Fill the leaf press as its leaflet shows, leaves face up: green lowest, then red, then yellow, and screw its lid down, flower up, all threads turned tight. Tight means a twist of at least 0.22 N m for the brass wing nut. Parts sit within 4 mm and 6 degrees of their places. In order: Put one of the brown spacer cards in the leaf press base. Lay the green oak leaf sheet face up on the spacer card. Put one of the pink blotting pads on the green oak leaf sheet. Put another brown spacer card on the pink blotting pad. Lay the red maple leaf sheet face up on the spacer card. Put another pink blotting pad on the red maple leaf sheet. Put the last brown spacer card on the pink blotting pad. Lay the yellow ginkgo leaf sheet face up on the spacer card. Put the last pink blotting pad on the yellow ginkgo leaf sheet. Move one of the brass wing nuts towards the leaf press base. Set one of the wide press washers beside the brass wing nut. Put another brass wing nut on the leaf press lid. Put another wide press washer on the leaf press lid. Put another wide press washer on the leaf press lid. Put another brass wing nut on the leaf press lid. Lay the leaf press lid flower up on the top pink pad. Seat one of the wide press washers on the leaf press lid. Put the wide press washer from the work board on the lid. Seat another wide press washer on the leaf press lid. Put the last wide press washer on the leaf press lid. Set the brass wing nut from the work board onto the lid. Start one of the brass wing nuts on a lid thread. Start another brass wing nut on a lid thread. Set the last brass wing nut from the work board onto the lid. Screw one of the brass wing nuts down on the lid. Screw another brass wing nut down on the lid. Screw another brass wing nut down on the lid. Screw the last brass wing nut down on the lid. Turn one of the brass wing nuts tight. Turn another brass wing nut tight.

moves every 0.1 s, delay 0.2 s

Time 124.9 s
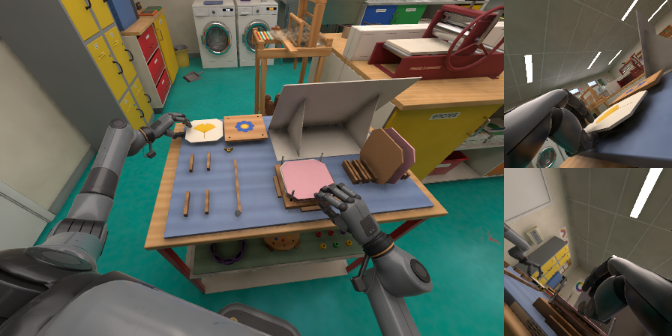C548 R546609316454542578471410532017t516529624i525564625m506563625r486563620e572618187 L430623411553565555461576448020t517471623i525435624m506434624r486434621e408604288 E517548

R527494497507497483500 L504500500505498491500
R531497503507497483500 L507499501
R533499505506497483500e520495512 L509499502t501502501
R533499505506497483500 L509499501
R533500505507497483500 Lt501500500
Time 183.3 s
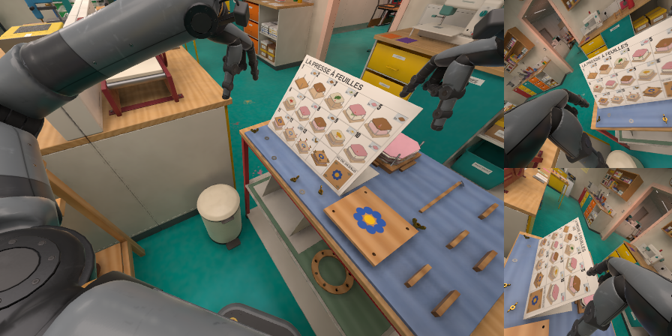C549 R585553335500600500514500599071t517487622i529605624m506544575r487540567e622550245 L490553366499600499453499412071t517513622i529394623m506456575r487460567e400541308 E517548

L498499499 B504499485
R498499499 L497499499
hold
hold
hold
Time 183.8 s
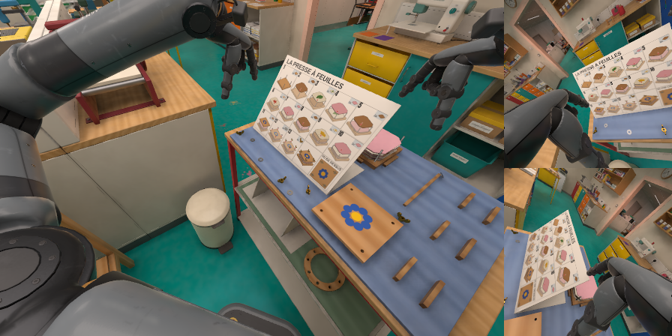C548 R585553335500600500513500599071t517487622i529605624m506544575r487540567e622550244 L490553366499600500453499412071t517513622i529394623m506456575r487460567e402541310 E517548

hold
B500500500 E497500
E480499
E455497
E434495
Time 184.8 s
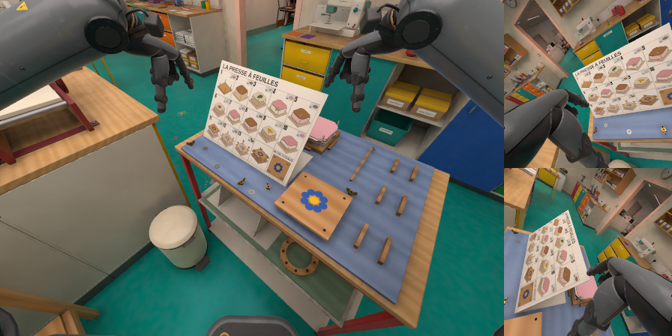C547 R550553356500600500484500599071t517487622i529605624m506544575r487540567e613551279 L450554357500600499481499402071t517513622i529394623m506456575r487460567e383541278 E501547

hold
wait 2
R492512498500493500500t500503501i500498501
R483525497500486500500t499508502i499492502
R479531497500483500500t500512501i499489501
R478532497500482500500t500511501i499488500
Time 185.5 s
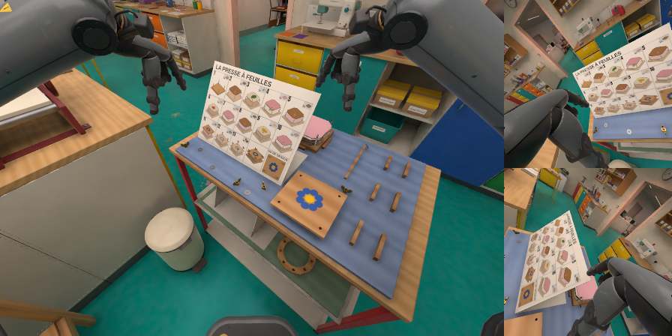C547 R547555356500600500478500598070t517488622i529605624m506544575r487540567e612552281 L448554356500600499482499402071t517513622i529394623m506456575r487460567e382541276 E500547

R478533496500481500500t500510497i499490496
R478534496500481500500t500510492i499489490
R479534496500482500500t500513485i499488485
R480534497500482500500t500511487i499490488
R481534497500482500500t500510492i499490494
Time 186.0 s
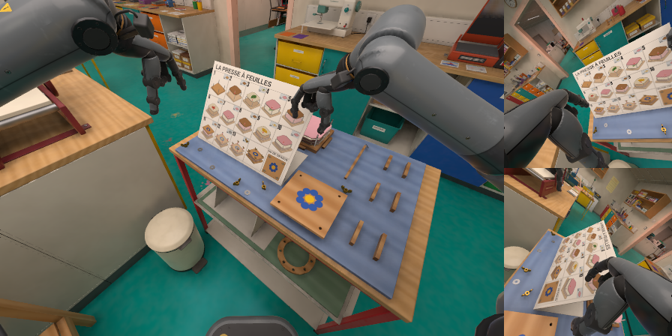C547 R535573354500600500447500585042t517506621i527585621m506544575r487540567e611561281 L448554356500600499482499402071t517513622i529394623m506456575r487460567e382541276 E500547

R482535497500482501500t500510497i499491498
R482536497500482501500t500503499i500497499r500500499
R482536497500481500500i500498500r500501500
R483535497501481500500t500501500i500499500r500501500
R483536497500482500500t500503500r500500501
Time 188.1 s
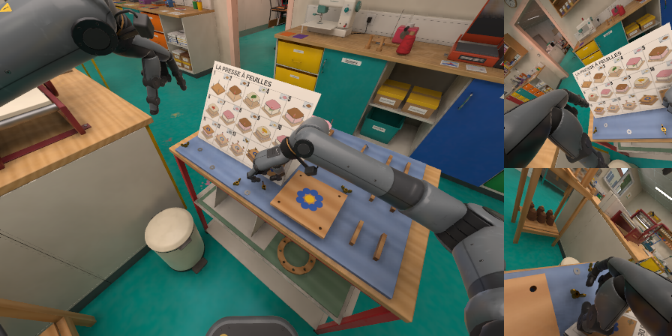C547 R510623347497599511400497504015t517524607i526568609m506544575r487540567e600585284 L448554356500600499482499402071t517513622i529394623m506456575r487460567e382541276 E500547

R499512499
R500511499
R500506500
R500503500
Ri500500501
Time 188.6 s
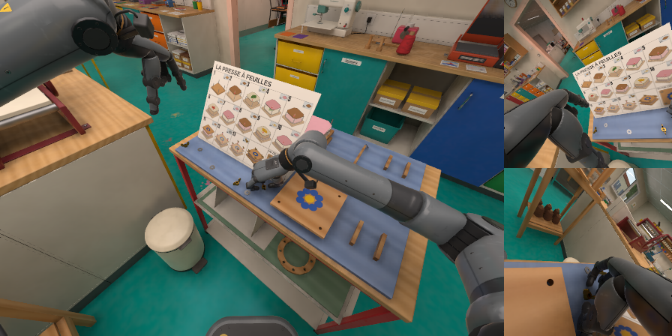C547 R509629345495598517400496498015t517524607i526568608m506544575r487540567e601588281 L448554356500600499482499402071t517513622i529394623m506456575r487460567e382541276 E500547

hold
Rt500502501i500498501
R500502500t500504501i499496501
R501501500
Rt500504500i499495500
Ri499495500
Rt500502500i499495500
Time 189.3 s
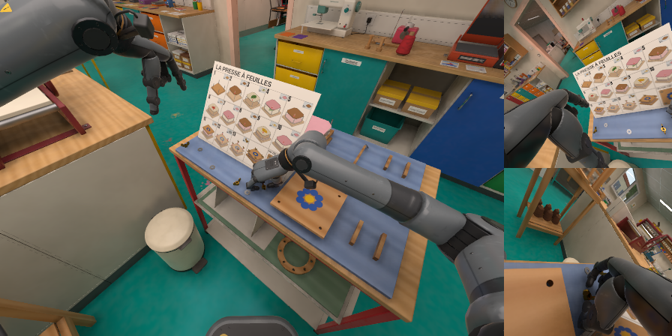C547 R509629345495598517400496498011t517527608i526566609m506544575r487540567e601588281 L448554356500600500482499402071t517513622i529394623m506456575r487460567e382541276 E500547

Rt500502500i499495500
Rt500502500i499495500
Rt500503500i499495500
Rt500503500i499495500
Rt500503500i499495500
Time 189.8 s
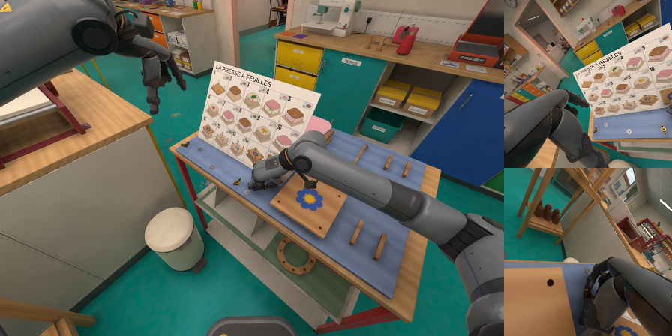C547 R509629345495598517400496498005t517530608i525559609m506544575r487540567e601588281 L448554356500600500482499402071t517513622i529394623m506456575r487460567e382541276 E500547

Rt501501499i500499499
Rt501504498i500496497m500500498r500500498
Rt502507496i500493495m500500497r500500497
R500497500t501508497i499492496m500500497
R500492500t501509497i499491496m500500497r500500497
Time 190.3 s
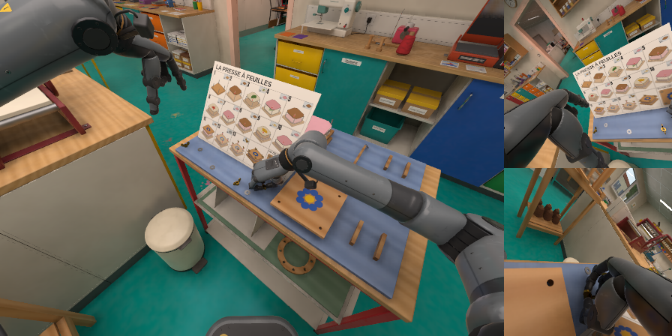C547 R509629345495598517400496498002t517532607i525556609m506544574r487540566e601588281 L448554356500600499482499402071t517513622i529394623m506456575r487460567e382541276 E500547

R500486500t501507497i499492496m500500497r500500497
R502483499t502504498i500495497m500500497r500500497
R515482495t503503499i500496498m500500497r500500497
R530483491m500500497e523484484
R543487488t502504499m500500497r500501497e530480475
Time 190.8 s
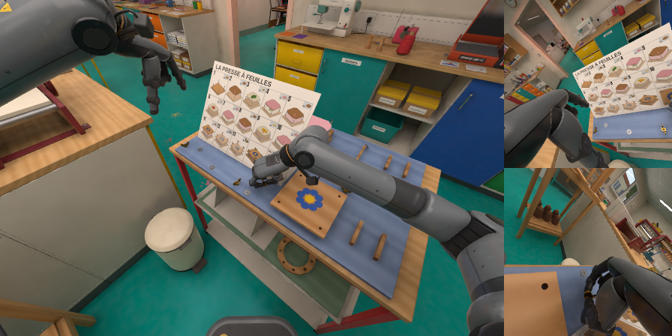C547 R509624345496598517400496498001t516533607i525556609m506544569r487540561e601586282 L448554356500600499482499402071t517513622i529394623m506456575r487460567e382541276 E500547

R551489487t501505498i500495497m500500497
R555492490t501506497i500494496
R555494495t501507497i499493495m500501498r500501499
R554498506499499500500t502508497i500492495
R551501518t502509497i499491495r500501499
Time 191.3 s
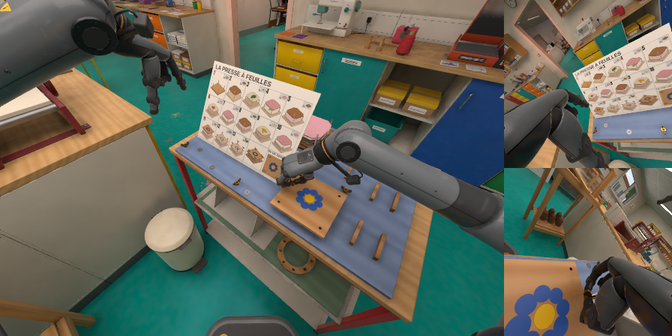C547 R532617339495598518400496498001t517532607i525556609m506544565r487541558e616576268 L448554356500600499482499402071t517513622i529394623m506456575r487460567e382541276 E500547

R546504530
R540507539
R535509543t503509496
R531510542
R523513533
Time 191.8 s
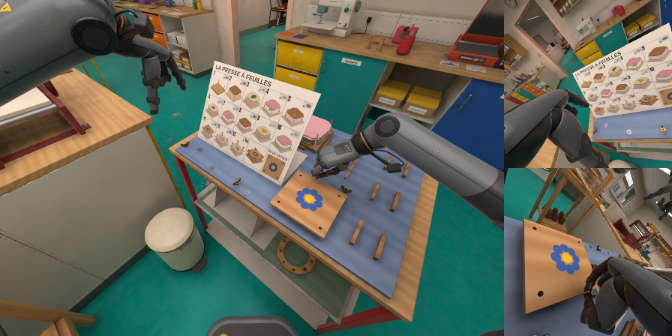C547 R558618350495598517400495497001t516533607i525555609m506545564r486543556e618573265 L448554356500600500482500402071t517513622i529394623m506456575r487460567e382541276 E500547

R516516522
R508516511
R503514503
R500512500t503507497i499493495
R500511500t503504498i500495497
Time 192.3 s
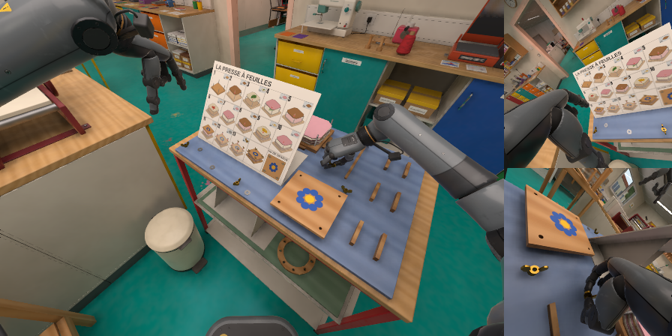C547 R569625365495598517400495497001t516533607i525555609m506545564r486543556e611577275 L448554356500600499482499402071t517513622i529394623m506456575r487460567e382541276 E500547

R500507500i500496497
Rt502504499
Rt502505499i500495498
Rt502506498i499494497
Rt502505499i500495498
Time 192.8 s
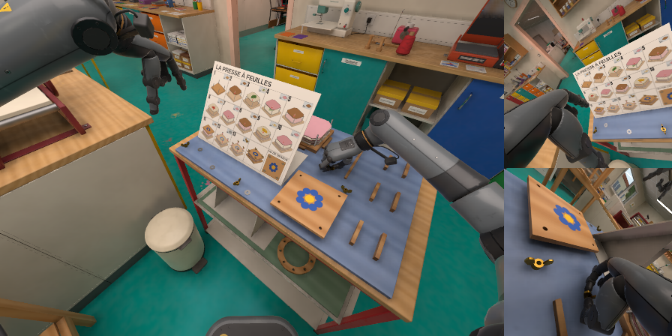C547 R569629366495598517400496497002t517532607i525556608m506545564r486543556e610579275 L448554356500600500482500402071t517513622i529394623m506456575r487460567e382541276 E500547

Rt501502499i500498499
Rt500499500i500501500
Rt500498500i500502500
Rt500498500i500503500
Rt500497500i500503500
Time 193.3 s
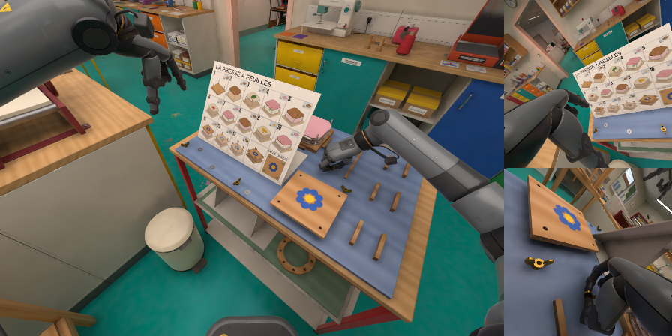C547 R569629366495598517400496497002t516531607i525556608m506545564r486543556e610579275 L448554356500600499482499402071t517513622i529394623m506456575r487460567e382541276 E500547

Rt500493501i501509501m500500502r500499502
Rt501488502i502515501m500499505r500499505
Rt501487503i502516502m500498507r500498506
Rt501489501i501512500m500499507r500498506
Rt501492501i500506501m500500506r500499505
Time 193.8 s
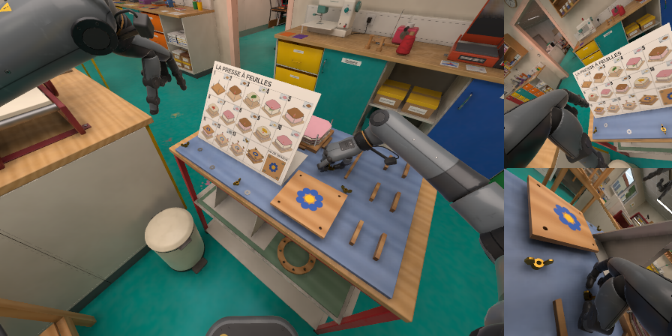C547 R569629366495598517400496497015t517524607i526567608m506544567r487541560e610579275 L448554356500600500482499402071t517513622i529394623m506456575r487460567e382541276 E500547

Rt500498500i500501500r500500504
Rt500504500i499494499m500500501r500500501
R502499500t500508499i499490498m500500497r500500497
R502493501t501509499i499490498r500500497
R501485501t501508498i500493498m500500497r500500497
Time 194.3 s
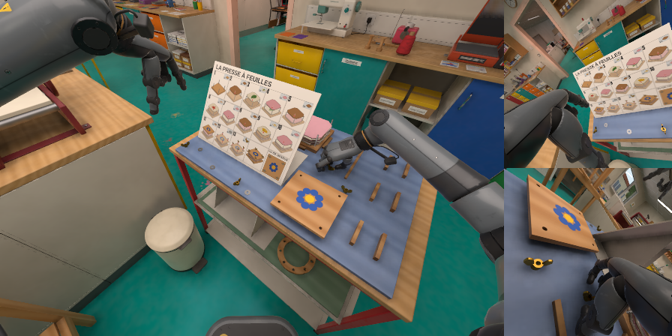C547 R569629366496598517400496497021t517520607i526571608m506544574r487540566e610579275 L448554356500600500482499402071t517513622i529394623m506456575r487460567e382541276 E500547

R500480499500501500500t501506499i500496499m500500497r500500497e505490499
R495481492500506501500t499495502i500506503m500500504r500500504e511489490
R489484484499512501500t499493502
R485489478499516501500
R483493476499518502500
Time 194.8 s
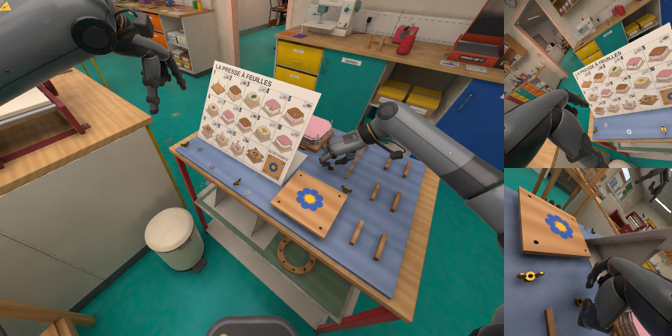C547 R568621363496598517400495504011t518527607i526566608m506543572r487540564e613575273 L448554356500600499482499402071t517513622i529394623m506456575r487460567e382541276 E500547

R482495475498519502500
R482495476498519502500
R481495475498519502500
R481496475498519502500
R481496477498519502500
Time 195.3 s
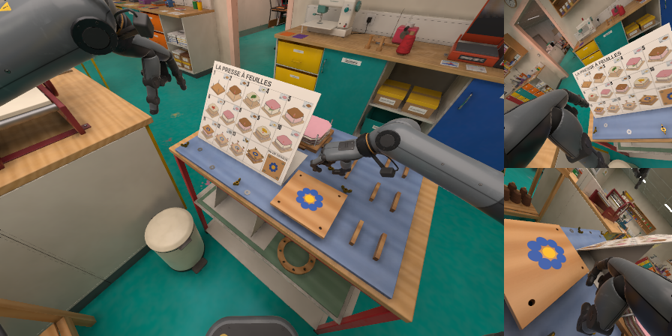C547 R559617350500599515408494538017t517523607i526570609m506544575r487540567e621569259 L448554356500600499482499402071t517513622i529394623m506456575r487460567e382541276 E500547

R480497479498518502500
R478498482498518502500
R477498484498519502500
R476499487499520502500
R476500489499519501500
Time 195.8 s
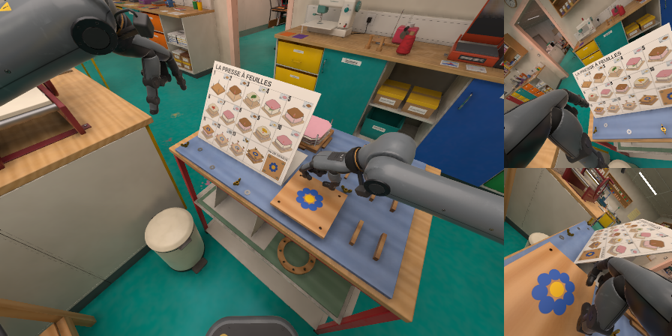C547 R547616339501599511426493567017t517523607i526570609m506544575r487540567e624564251 L448554356500600499482499402071t517513622i529394623m506456575r487460567e382541276 E500547

R475500491498519501500
R474500494498519502500
R473501497498519502500
R471502498498519501500
R470503500499519501500
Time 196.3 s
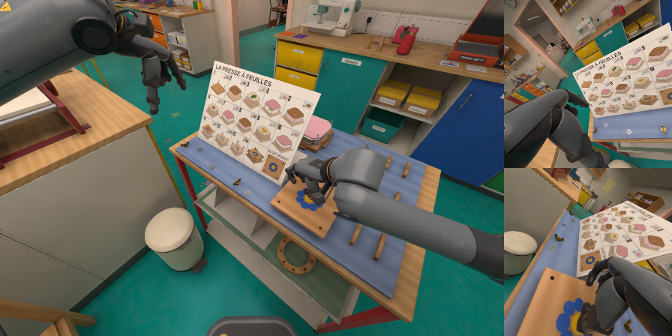C547 R534615334502600507456494589017t517523607i526570609m506544575r487540567e619579256 L448554356500600499482499402071t517513622i529394623m506456575r487460567e382541276 E500547

R469504502498519501500
R469504503498518501500
R468504504498518501500
R469504504498519501500
R470504504499519501500
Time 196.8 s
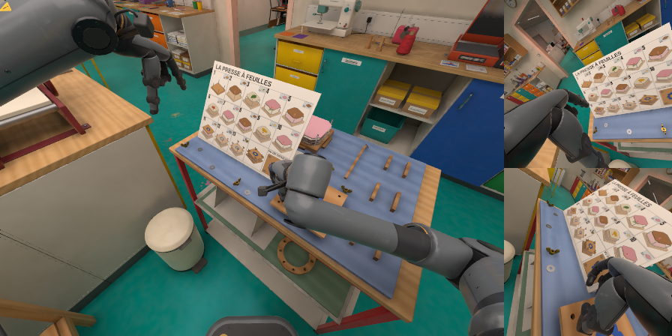C547 R517617335502600503490497599017t517523607i526570609m506544575r487540567e601595273 L448554356500600499482499402071t517513622i529394623m506456575r487460567e382541276 E500547

R470504504499518501500
R473503503499516501500
R483502502499510501500
R493501500
R499500500
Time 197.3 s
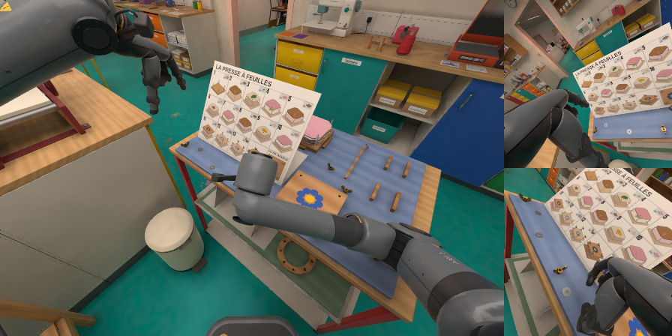C547 R502619337500600500523499597017t517523607i526570609m506544575r487540567e578602285 L448554356500600499482499402071t517513622i529394623m506456575r487460567e382541276 E500547

R500499500500500500500
hold
hold
R495506503500503500500
R491512506500505500500
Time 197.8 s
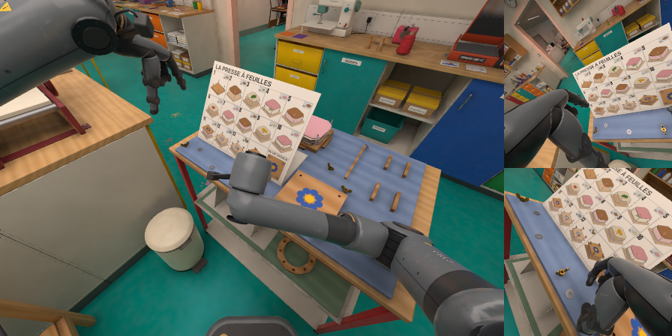C547 R501619337500600500525500597017t517523607i526570609m506544575r487540567e575603286 L448554356500600499482499402071t517513622i529394623m506456575r487460567e382541276 E500547

R489515506500506500500
R491515505500505500500
R495513503e497500500
R498511501
R500510500
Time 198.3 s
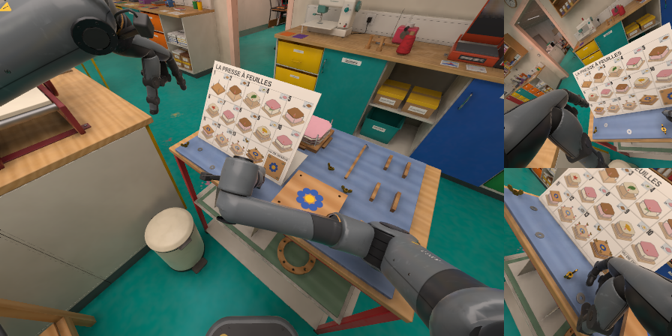C547 R497626340500600500533500594017t517523607i526570609m506544575r487540567e570604287 L448554356500600499482499402071t517513622i529394623m506456575r487460567e382541276 E500547

R500509499
R500506500
hold
hold
hold
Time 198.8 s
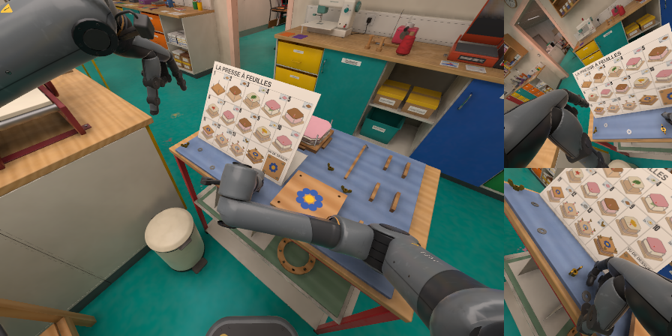C547 R497630340500600500533500594017t517523607i526570609m506544575r487540567e570605286 L448554356500600500482500402071t517513622i529394623m506456575r487460567e382541276 E500547

R500502499t500505500i499495500
R500502498
hold
Ri499495500
hold
Rt500502500i499496500
Rt500503500i499496500
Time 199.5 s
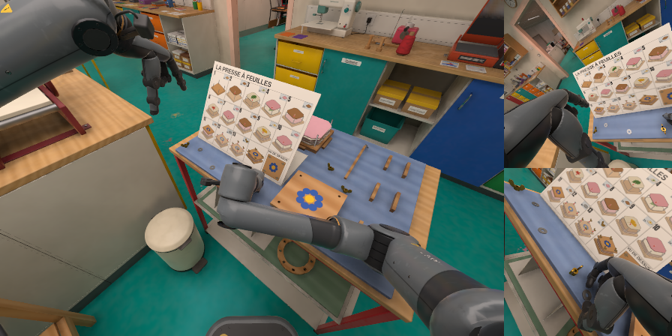C547 R497630339500600500533500595011t517527607i526565609m506544575r487540567e571605286 L448554356500600500482499402071t517513622i529394623m506456575r487460567e382541276 E500547

Ri499496500
Rt500504500i499496500
Ri499496500
Rt500503501i499496501
Rt501500500i500499499
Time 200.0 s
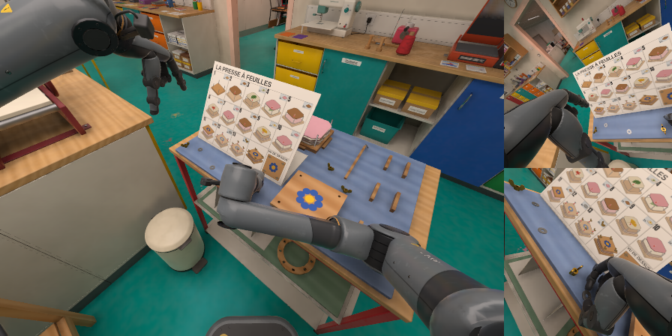C547 R497630339500600500533500595005t517529607i525560609m506544575r487540567e571605286 L448554356500600500482499402071t517513622i529394623m506456575r487460567e382541276 E500547

R500502500t501504498i500496497m500500498r500500498
R500498500t501508496i499493495m500500497r500500497
R500493500i499492496m500500497
R500486500t501509497i499491496m500500497r500500497
R503482499m500500497r500500497
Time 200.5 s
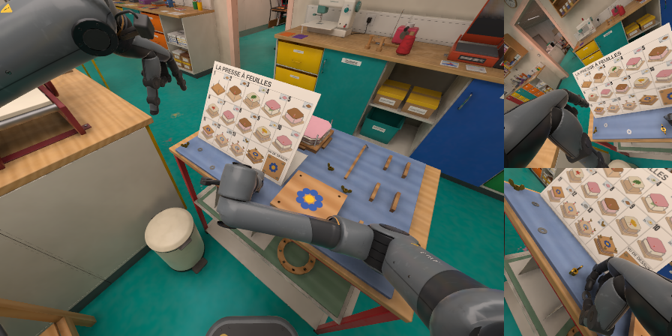C547 R497629339500600500533500594005t517530607i525559609m506544573r487540565e570605286 L448554356500600499482499402071t517513622i529394623m506456575r487460567e382541276 E500547

R517481494t502510496i499491495m500500497r500500497
R532483489m500500497r500500497e527498492
R545487486e538498484
R551489485t503510496m500500497r500501497e543498476
R554492489e545496472
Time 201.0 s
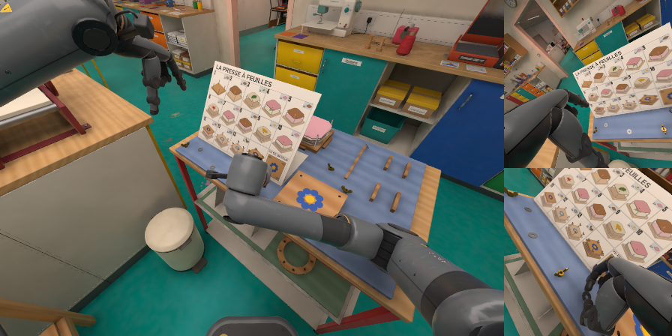C547 R504621337500600500533500595004t516530608i525558609m506544568r487540561e576604285 L448554356500600499482499402071t517513622i529394623m506456575r487460567e382541276 E500547

R555494497m500500497r500501498e544492470
R555497508e540488470
R552499518500501500500e534486474
R548502527m500501499r500501499e526486481
R546504533
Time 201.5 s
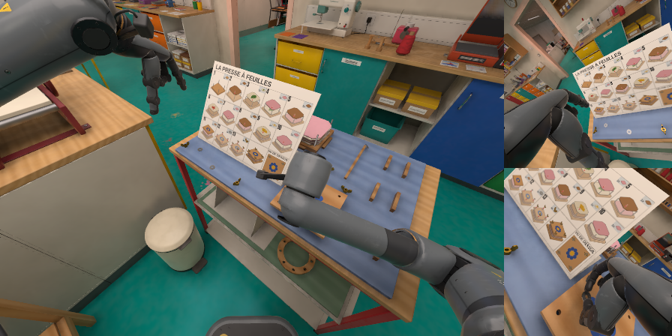C547 R532617334500600500532500595004t516530608i525558609m506544564r487541557e599600270 L448554356500600500482500402071t517513622i529394623m506456575r487460567e382541276 E500547

R544505536
R543505537
R542505536
R542505536
R541505536
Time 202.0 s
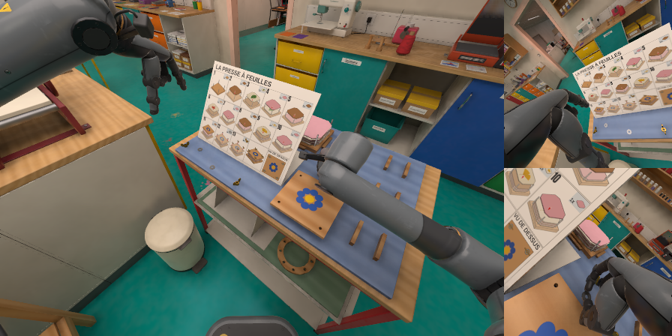C547 R557619351500600500533500594005t516530608i525558609m506545563r486542556e609593263 L448554356500600500482499402071t517513622i529394623m506456575r487460567e382541276 E500547

R540506535e503490507
R531510527
R522514519
R510515509
R503514503
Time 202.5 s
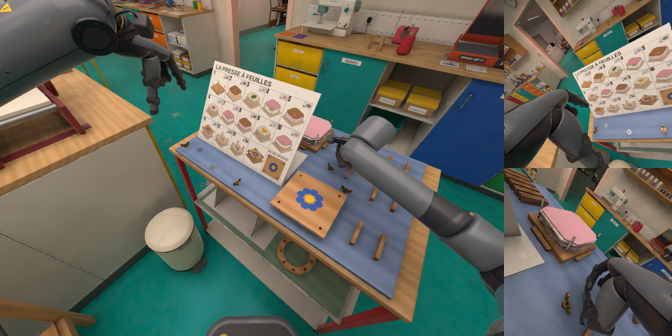C547 R578622369500600500533500594005t516530608i525558609m506545563r486542556e610589266 L448554356500600500482499402071t517513622i529394623m506456575r487460567e382541276 E500547

R500514500
R499512500
R499507500
hold
hold
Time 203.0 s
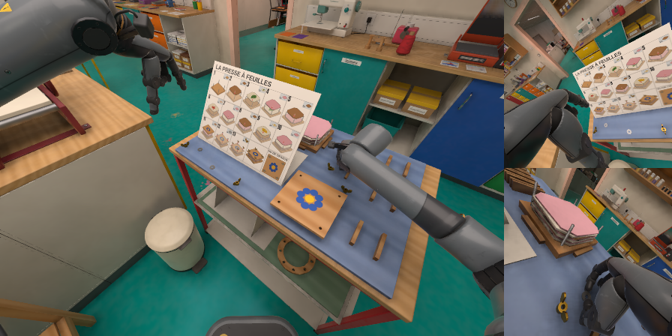C547 R581629372500600500533500594005t516530607i525558609m506545563r486542556e609591265 L448554356500600499482499402071t517513622i529394623m506456575r487460567e382541276 E500547

Rt502507497i499493496 L507514498500498500500t500497501i499508502
Rt501503499i500498499 L515528496500496500500t500492502i499513502
Rt500499500i500501500 L521539495500494500500t500488501i499515499
Rt500498500 L523544494500493499500t500490501i499511496
R500498500t500497500i500503500 L525546493500493499500t500490498i499510490
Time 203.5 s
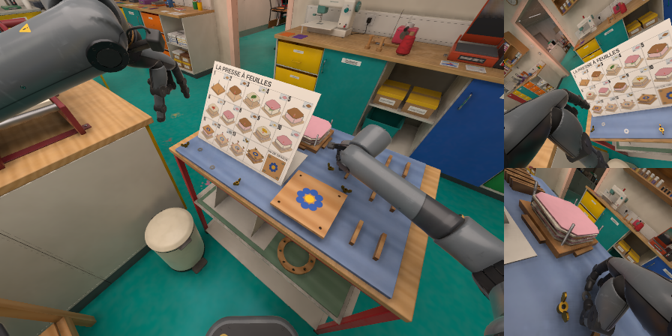C547 R581629372500600501533499594005t516530607i525558609m506545563r486542556e609591266 L451560356500600499485499401064t517510623i528402625m506456575r487460567e382543277 E500547

R500493499t500497501i500504501 L525547493500492500500t500489492i499512486
R500485500t500495500i501508500m500500502r500499502 L525547493501492500500t500488486i499511489
R499478499t500490501i501512500m500499506r500499505 L525547492501493499500t500489486i499510494
R495468498500497500500t501490500i501512500m500498507r500499505 L524546492500493499500t500490491i499508498e515523515
R490459495500494500500t501495500m500499507r500499506 L523545493500493500500t500490496e517524515
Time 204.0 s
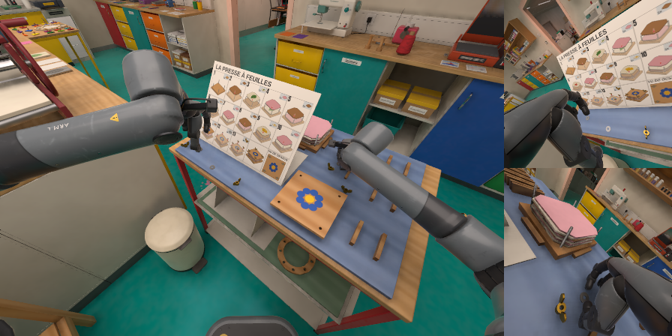C547 R581626371500600500533500594011t516526607i525563609m506545564r487542557e610590266 L464585352500600500500500400033t517490616i527424611m506456575r487460567e386554283 E500547

R485451493500491500500m500500505r500499505 L525546493500492500500t500498499i500504499m500500499r500500499e519527515
R483449492500490500500m500501504r500499504 L524546493500492499500t500499500i500501500e520527513
R482447492500490500500 L521539494501494499500t500498500
R482448491499489500500r500500501 L516530495500496500500t500496500
R481448490499489500500 L509518497500497500500t500499499i500502499
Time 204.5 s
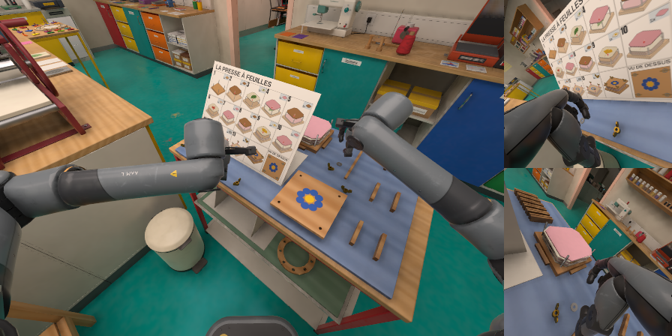C547 R575604369500600501522499598025t517518607i527575609m506543573r487540565e612583269 L477611348500600500514500401019t517480608i526432609m506456575r487460567e395568291 E500547

R479447490500489500500r500500501 L504508499t500498500i500499500
R477449489500489500500 Lt500499500
R474452488499489500500e495479518
R471455486499489501500
R469458485500490500500
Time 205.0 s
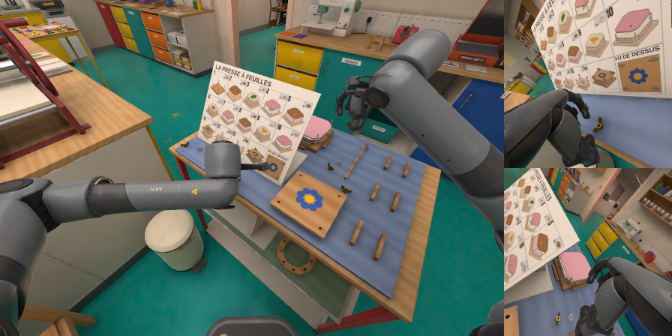C547 R564576364500600501502499600025t517518607i527575609m506544575r487540567e611574276 L482620347500600500519500402016t517476607i526432609m506456574r487460566e400574293 E500547

R471464486500491500500
R475471489499492500500e492483514
R486484494e497486507
R496494498
R501499500500500501500
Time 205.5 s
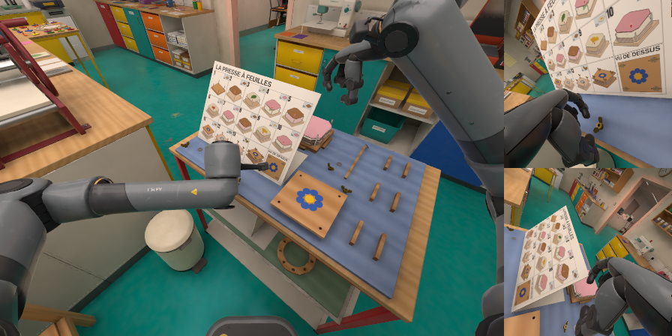C547 R549555357501600500483500599025t517518607i527575609m506544575r487540567e607563286 L482620347500600500518500402016t517476607i526431609m506456574r487460566e400574293 E500547

hold
L500502500500499500500
R499500500 L502509504500496500500
L504517507500493500500
L503518507500494500500
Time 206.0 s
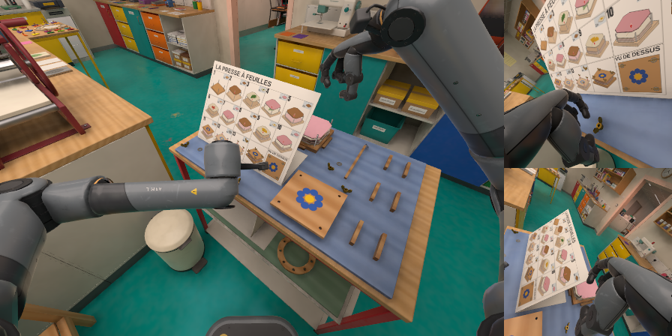C547 R548553356500600500483500598025t517518607i527575609m506544575r487540567e607562287 L482620347500600500519500402016t517476607i526431609m506456574r487460566e400574293 E500547

L502516504500496500500
L501514501
L500512500
L500507500
hold
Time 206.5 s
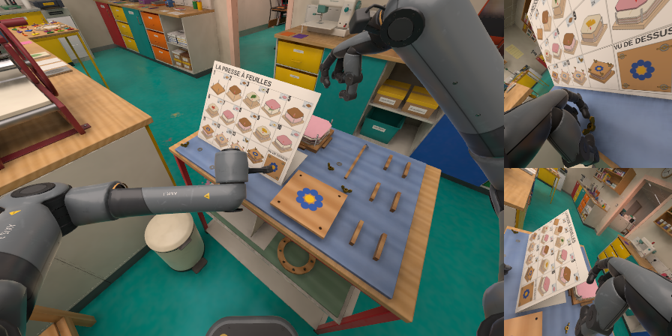C547 R548553356500600500483500598025t517518607i527575609m506544575r487540567e607562287 L483628349500600500527500404016t517476607i526431609m506456574r487460566e405579294 E500547

hold
L500503500e499497501
L500505500
hold
Lt500500501
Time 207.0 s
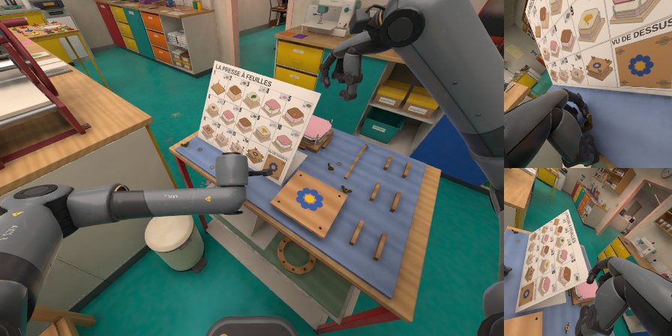C547 R548553356500600500483500598025t517518607i527575609m506544575r487540567e607562287 L483630349500600500527500404016t517476607i526431609m506456574r487460566e405579294 E500547

Li500501501
hold
Lt500498501i500502501
L499504500t500495500i499505500
L498502501
Lt500496500i499505500
Li499505500
Lt500498500
